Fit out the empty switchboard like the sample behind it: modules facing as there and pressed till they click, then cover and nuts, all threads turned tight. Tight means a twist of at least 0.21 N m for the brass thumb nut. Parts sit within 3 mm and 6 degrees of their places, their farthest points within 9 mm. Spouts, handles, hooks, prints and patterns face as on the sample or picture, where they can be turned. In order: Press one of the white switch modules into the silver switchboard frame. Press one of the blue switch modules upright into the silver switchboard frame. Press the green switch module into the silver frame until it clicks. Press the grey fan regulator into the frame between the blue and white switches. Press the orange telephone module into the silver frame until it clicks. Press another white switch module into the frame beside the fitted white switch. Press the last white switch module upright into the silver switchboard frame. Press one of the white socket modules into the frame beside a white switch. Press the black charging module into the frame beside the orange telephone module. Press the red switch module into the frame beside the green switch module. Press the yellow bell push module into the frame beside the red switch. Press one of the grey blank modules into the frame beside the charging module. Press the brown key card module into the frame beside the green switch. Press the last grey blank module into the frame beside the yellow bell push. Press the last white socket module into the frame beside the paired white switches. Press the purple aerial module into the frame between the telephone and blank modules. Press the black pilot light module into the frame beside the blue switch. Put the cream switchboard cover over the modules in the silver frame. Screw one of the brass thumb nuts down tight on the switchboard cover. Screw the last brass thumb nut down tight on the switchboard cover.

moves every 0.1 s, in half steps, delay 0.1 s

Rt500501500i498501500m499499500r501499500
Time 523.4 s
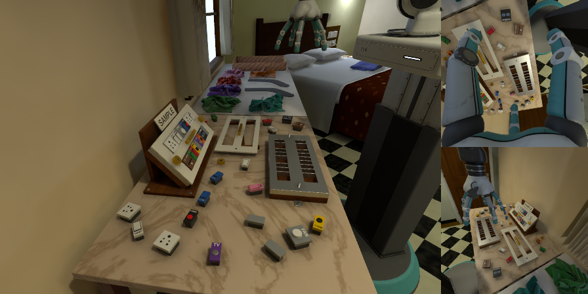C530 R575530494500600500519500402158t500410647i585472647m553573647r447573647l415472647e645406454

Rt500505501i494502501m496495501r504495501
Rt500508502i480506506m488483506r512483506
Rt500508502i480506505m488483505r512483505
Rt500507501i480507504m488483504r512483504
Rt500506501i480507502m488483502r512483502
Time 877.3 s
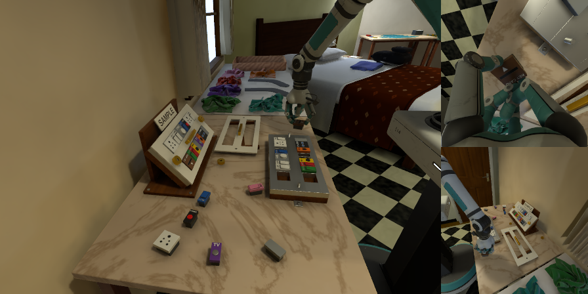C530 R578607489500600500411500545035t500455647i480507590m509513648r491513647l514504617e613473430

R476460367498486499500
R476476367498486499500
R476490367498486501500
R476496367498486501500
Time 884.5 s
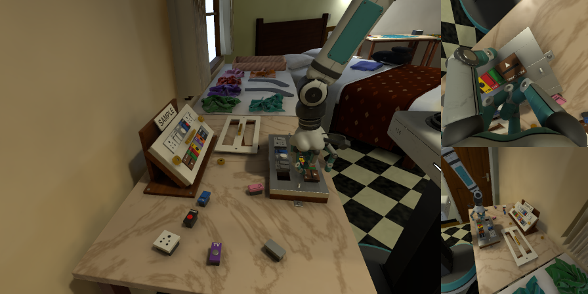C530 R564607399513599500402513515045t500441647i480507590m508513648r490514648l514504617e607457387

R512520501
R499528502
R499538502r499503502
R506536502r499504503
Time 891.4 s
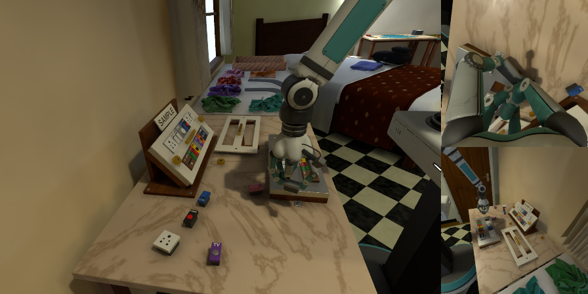C530 R544601383499600500413500550035t500456647i480507590m509514648r491514648l514504617e606457380

R564496623501472498500
R563502621500470500500
R558512615502472501500
R551518601502476499500
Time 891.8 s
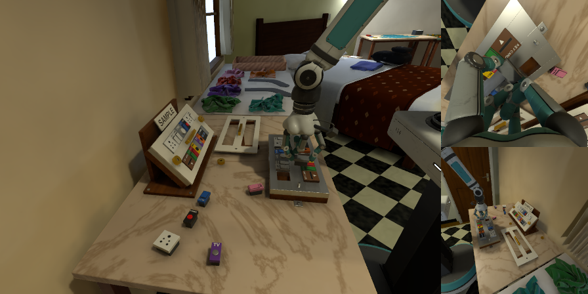C530 R557600409499600499404500529035t500456647i480507590m509514648r491514648l514504617e614455389

R538518575502482499500
R523514546502488499500
R511508522
R504502507
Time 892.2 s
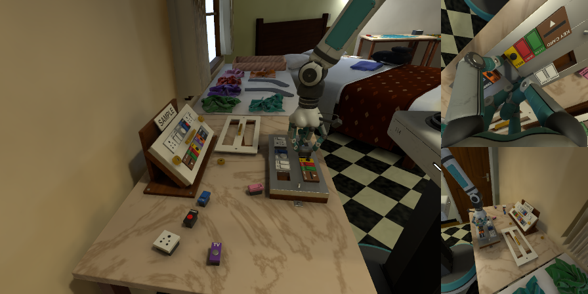C530 R566603426500600499401500515035t500456647i480507590m509514648r491514648l514504617e614456396

R502500501502500501500
hold
hold
hold
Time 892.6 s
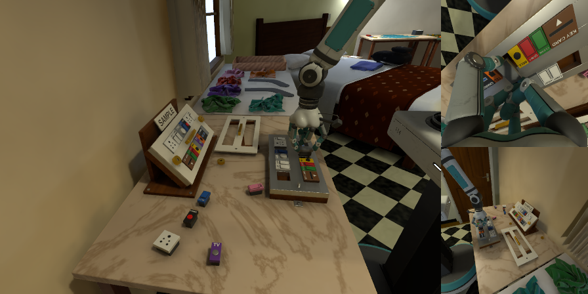C530 R566604427500600500401500515035t500456647i480507590m509514648r491514648l514504617e614456397

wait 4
R506504502495502503500
R507510504492502508500
R507518506
R503522503
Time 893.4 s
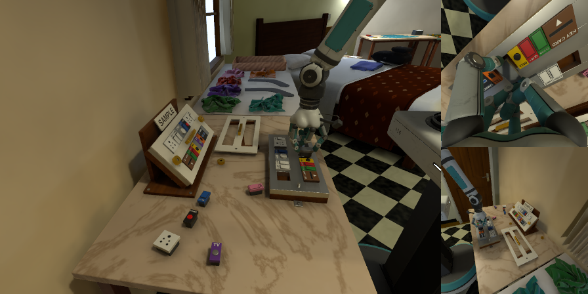C530 R566605427497600497401497516035t500456647i480507590m509514648r491514648l514504617e614457398

R500518500
R501512498
R502510501
R502510501
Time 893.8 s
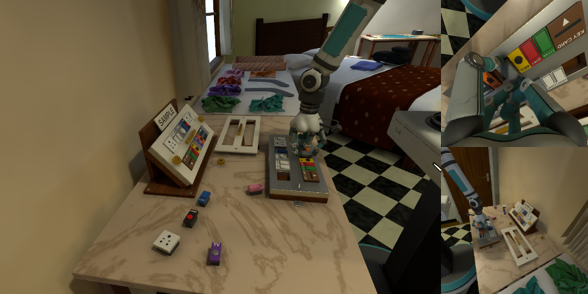C530 R567609427496600496401497516035t500456647i480507590m509514648r491514648l514504617e611458400

R502510501
R502510501
hold
hold
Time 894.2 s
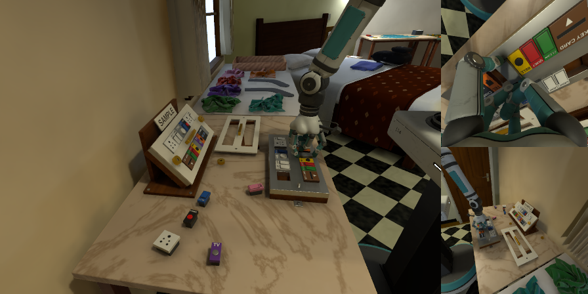C530 R567611427496600497401497516035t500456647i480507590m509514648r491514648l514504617e609459402

R502504501t500501500m501499500r500498499l501501498
R502502501m500499500
R502502501r500499500
hold
Rm500499499
hold
Rt500496501m502500500r498500500
hold
Rt500496501
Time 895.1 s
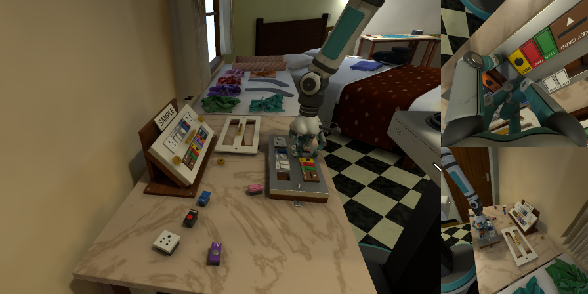C530 R567611428496600497401497516039t500453648i480507590m510515648r491515648l514504617e609459402

Rt500497500
hold
Rt500498500m501500500r499500500
Rt500498500
Rt500498500
Rt500498500m501500500r499500500
Rt500498500
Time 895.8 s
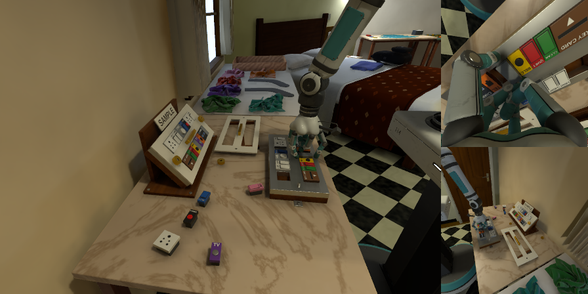C530 R567611428496600497401497516044t500447648i480507590m511515648r490515648l514504617e609459402

Rr498500500
Rt500498500m501500500
hold
R500496500499500498500t500494499l503501496
R496478499499500487500t500495499
R498464499500500475500
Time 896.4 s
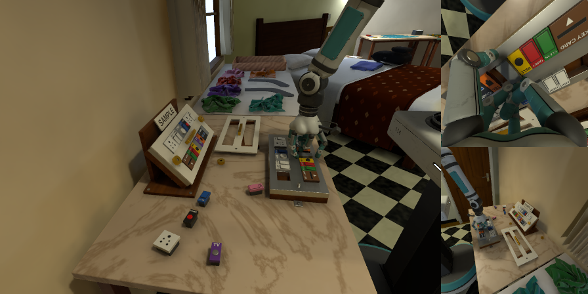C530 R567611427499600496401499516049t500442648i480507590m512515649r488515648l514504617e609459402

R521472498502500471500
R545492494502500471500
R536512495501500482500
R513526497
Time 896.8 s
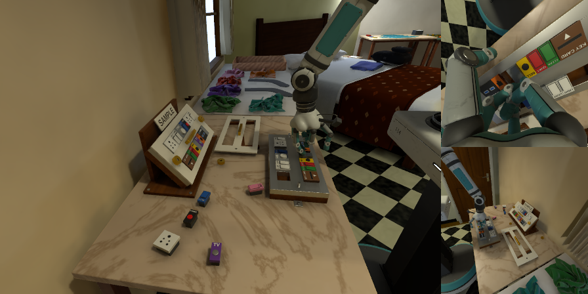C530 R572606427518598497403519516050t500440647i480507590m512515649r488515648l514504617e608459399

R498534499t500501500
R499544498
R502536499
R509528496
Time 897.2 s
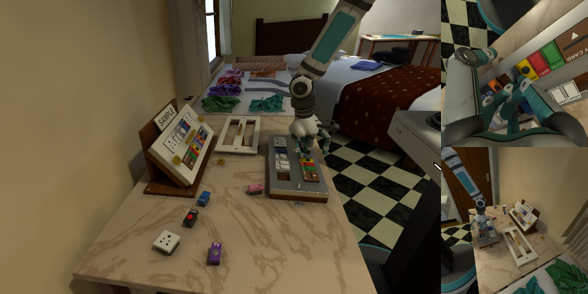C530 R571611427519598498403519516041t500441647i480507590m511506644r488507643l514504617e604462402

R509526496
R509522496
R513496497
R519472497
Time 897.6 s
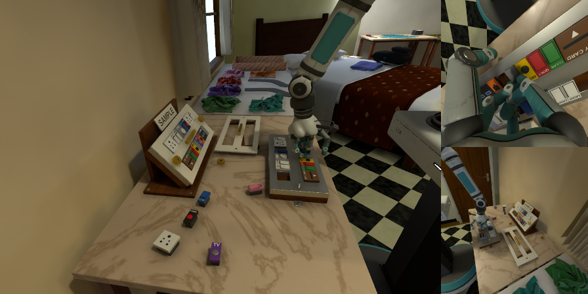C530 R571611427519598498403519516041t500441647i480507590m511506644r488507644l514504617e603462402

R513474499m501506503r500505503
Rm501502501
Rt500500499
hold
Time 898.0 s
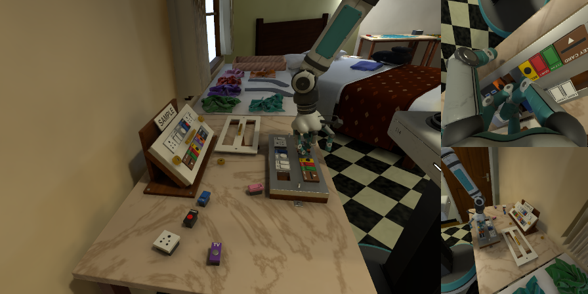C530 R573607426520598497403520516049t500441647i480507590m512515648r488515648l514504617e607460400

R501498498
R491494494500504500500
R479488486499512502500
R453484467499524504500
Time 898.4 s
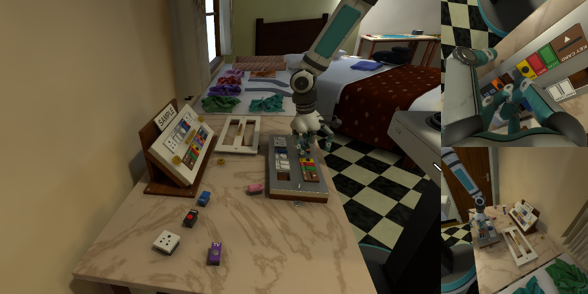C530 R572606425520598497404520518049t500441646i480507590m512515648r488515648l514504617e607460399

R427484449501536504500
R408490436503546505500
R397496429503550505500
R392498425501552504500
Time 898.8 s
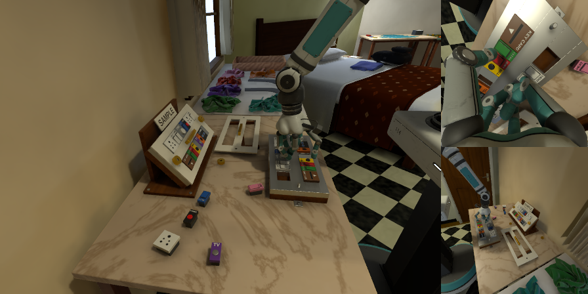C530 R554604413515599493413516546049t500441646i480507590m512515648r488515648l514504617e603460395

R392498423502554507500
R392500423502556507500
R392500423502554507500
R390502425505554505500
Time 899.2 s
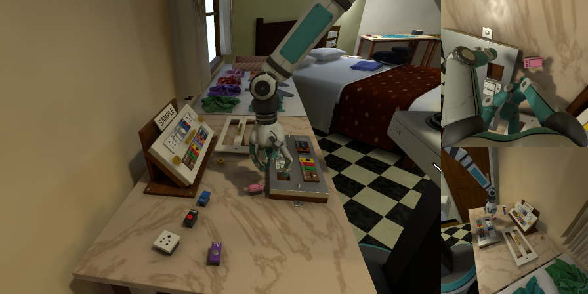C530 R529604396508599491438512578049t500441646i480507590m512515648r488515648l514504617e593465389

R390506425505554505500
R392512425503554505500
R392514425505554504500
R390514425505554504500
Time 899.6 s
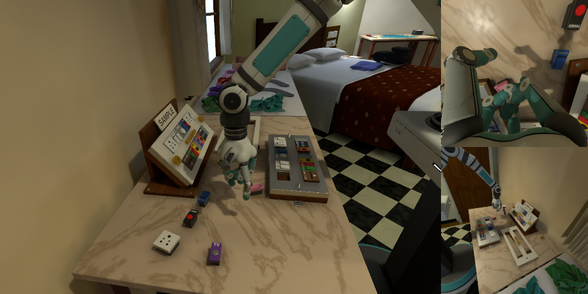C530 R505606379503600493475508596049t500441646i480507590m512515648r488515648l514504617e581474382

R392516425505554504500
R397516429506552502500
R400514432504550501500
R409512438504544501500
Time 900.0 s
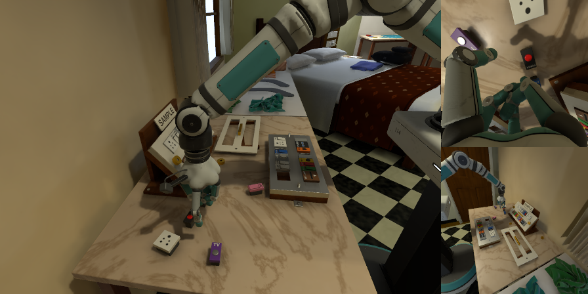C530 R481610362501600497515502599049t500441646i480507590m512515648r488515648l514504617e568490372

R421512447504540501500
R440510461503532503500
R463508475501518502500
R482502489499508502500
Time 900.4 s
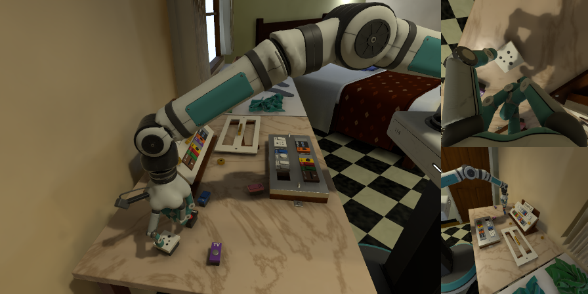C530 R465612351500600500541500591049t500441646i480507590m512515648r488515648l514504617e559510366

R495500496499504502500
hold
hold
hold
hold
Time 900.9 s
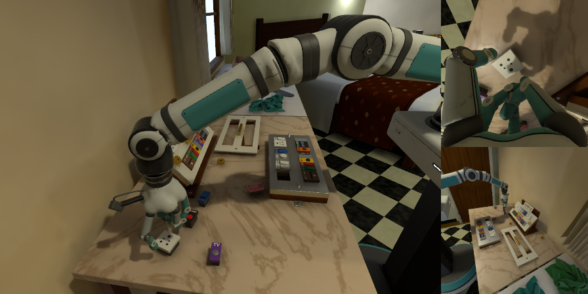C530 R463613350500600500544500590049t500441646i480507590m512515648r488515648l514504617e558514365

hold
R503496503
hold
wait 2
R503514503
